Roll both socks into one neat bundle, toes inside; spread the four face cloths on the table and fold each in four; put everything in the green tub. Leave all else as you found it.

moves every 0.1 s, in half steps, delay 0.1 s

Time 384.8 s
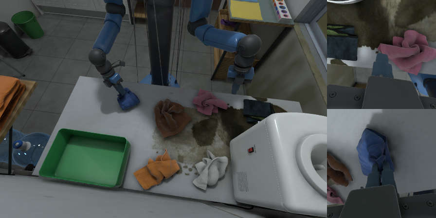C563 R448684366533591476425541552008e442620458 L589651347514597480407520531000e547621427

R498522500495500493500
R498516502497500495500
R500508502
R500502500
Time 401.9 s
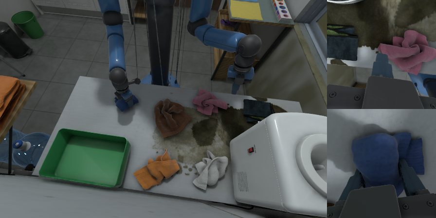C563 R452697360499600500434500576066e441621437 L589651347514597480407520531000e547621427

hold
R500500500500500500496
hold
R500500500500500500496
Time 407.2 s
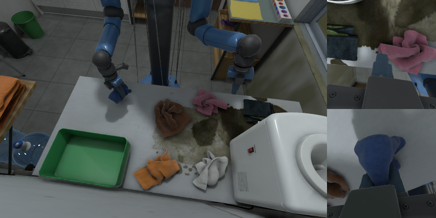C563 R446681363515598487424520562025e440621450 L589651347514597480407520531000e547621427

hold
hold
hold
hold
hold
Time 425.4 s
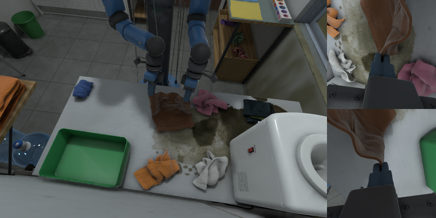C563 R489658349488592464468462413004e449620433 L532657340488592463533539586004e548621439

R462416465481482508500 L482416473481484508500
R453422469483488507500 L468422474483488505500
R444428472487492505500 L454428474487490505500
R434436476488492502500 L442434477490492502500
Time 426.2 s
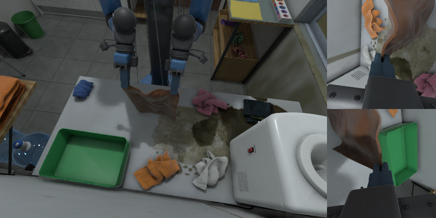C563 R463626337490582444485443419004e445620434 L512626329490582443516558580004e546621426

R416464486493496504500 L416464486493496504500
R410476489 L412476489
R407486492498500500500 L409484492
R405492494 L405492494
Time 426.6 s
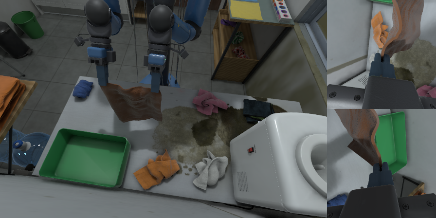C563 R444620334491579440488439422004e442620433 L493619327490579439513561578004e538620416

R405496494 L404496497
R405496496 L406498498
R405496496 L406498498
R405498496 L406496498
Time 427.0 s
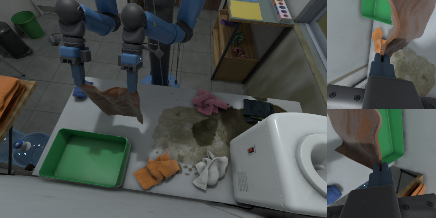C563 R423619333491579440487439422004e438620432 L472619326490579439513561578004e527617409

R407498496 L408496498
R424498497 L424498497
R447498498 L447498498
R473498499 L475498499
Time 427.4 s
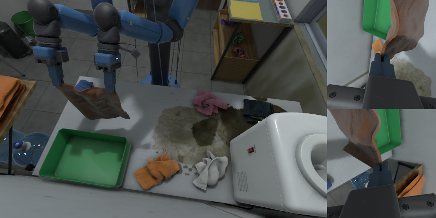C563 R405618332491579440487439422004e434619428 L454618325490579439513561578004e515612404

L494498501
hold
hold
hold
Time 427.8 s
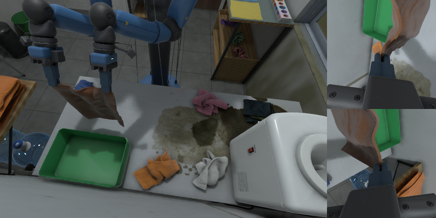C563 R403618332491579440487439422004e433619427 L452618325490579439513561578004e513611403

hold
hold
L500500500
hold
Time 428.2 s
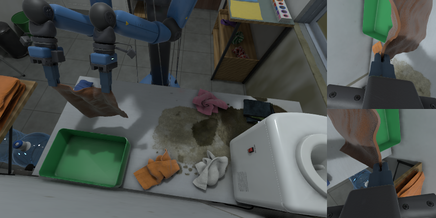C563 R403618332491579440487439422004e433619427 L452618325490579439513561578004e513611403

hold
hold
hold
hold
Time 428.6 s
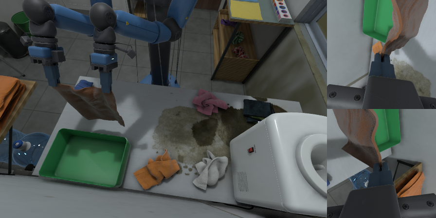C563 R403618332491579440487439422004e433619427 L452618325490579439513561578004e513611403

hold
hold
hold
hold
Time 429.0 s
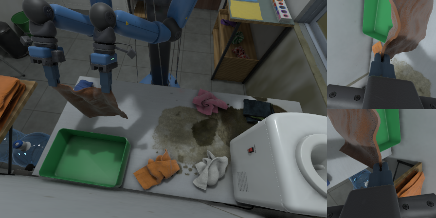C563 R403618332491579440487439422004e433619427 L452618325490579439513561578004e513611403

hold
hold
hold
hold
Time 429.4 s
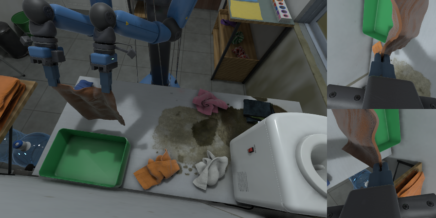C563 R403618332491579440487439422004e433619427 L452618325490579439513561578004e513611403

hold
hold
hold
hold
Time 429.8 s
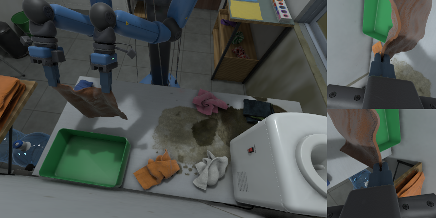C563 R403618332491579440487439422004e433619427 L452618325490579439513561578004e513611403

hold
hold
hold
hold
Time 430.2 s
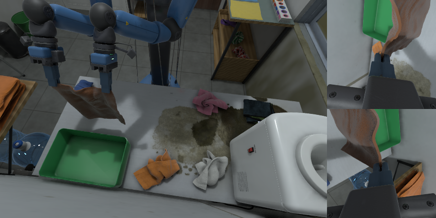C563 R403618332491579440487439422004e433619427 L452618325490579439513561578004e513611403

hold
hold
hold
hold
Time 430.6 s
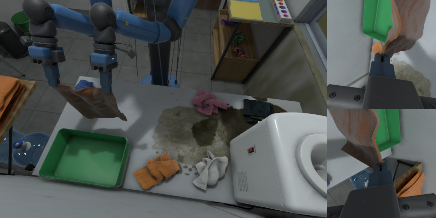C563 R403618332491579440487439422004e433619427 L452618325490579439513561578004e513611403

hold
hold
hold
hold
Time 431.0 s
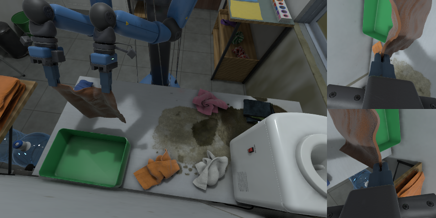C563 R403618332491579440487439422004e433619427 L452618325490579439513561578004e513611403

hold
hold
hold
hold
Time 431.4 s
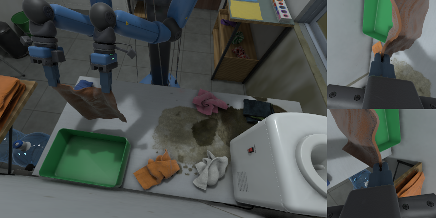C563 R403618332491579440487439422004e433619427 L452618325490579439513561578004e513611403

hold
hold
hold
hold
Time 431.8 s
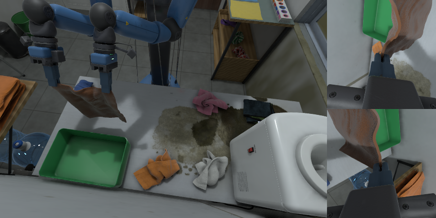C563 R403618332491579440487439422004e433619427 L452618325490579439513561578004e513611403

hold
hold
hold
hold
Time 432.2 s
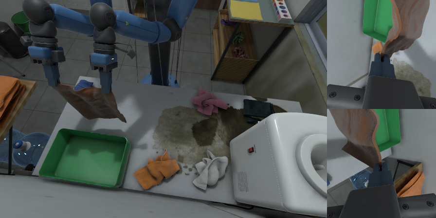C563 R403618332491579440487439422004e433619427 L452618325490579439513561578004e513611403

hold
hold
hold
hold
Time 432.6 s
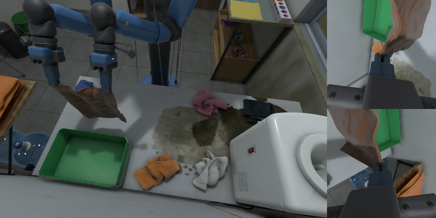C563 R403618332491579440487439422004e433619427 L452618325490579439513561578004e513611403

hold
R492506491502500500500 L498506490502500500500
R484514481504500499500 L496514478504500499500
R476524470506500499500 L495522466506500499500
R468530462508500498500 L493528456508500498500
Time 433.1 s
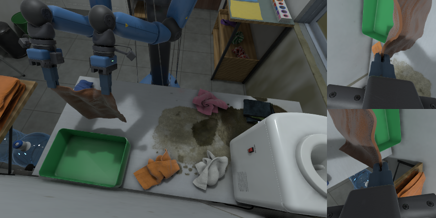C563 R401620330491580441487440421004e432619425 L451620323490580441513560579004e512610402

R465532458508500500500 L495532454508500498500
R470534461508500500500 L496536458508500498500
R482544481508500498500 L498544480508500498500
R493552507508500498500 L503552505508500498500
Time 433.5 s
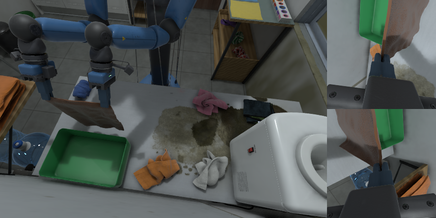C563 R394627322492584446487445417004e428616418 L450627314491583446514555582004e510607396

R504554542510500500500 L510556539510500498500
R509552567514500499500 L513554567514500497500
R512556579518500498500 L514556581518500497500
R512560581520500498500 L514560581520500498500
